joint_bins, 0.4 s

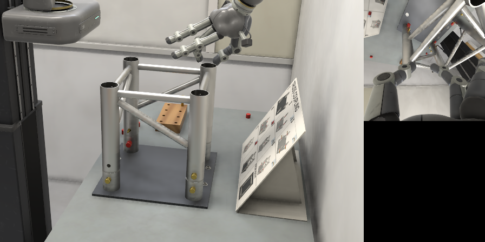R joints -18 46 -35 93 2 99 88, 523 -3 373, -45 26 -86, -79 -57 24, 35, tips 0 -33 176, 30 125 157, 0 25 178, -30 123 158. Torso joints 980. Base. Camera 629 -1359 775, -12 91 -41, 99 15 4

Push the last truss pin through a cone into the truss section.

98 123 138 138 138 118 141 52 128 135 128 128 127 128 128 130 128 128 128 127 128 128 128 128
